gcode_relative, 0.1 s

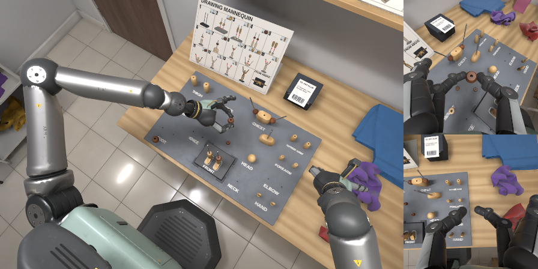R 586 -357 266, 51 1 -86, -1 -100 -1, 13, tips 0 -16 144, 23 102 129, 0 15 146, -23 99 132. L 606 2 210, 43 -61 -66, -82 -57 -1, 17, tips 0 20 145, 23 -79 145, 0 -15 146, -23 -83 143. Base. Camera 304 -163 1049, 22 25 -94, 55 -83 -9

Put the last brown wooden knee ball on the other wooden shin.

T1 G91 G1 X0.0 Y0.0 Z0.0 A0.0 B0.0 C0.0 S13.5
T2 G91 G1 X-19.7 Y0.0 Z9.5 A0.0 B-0.1 C0.7 S2.7
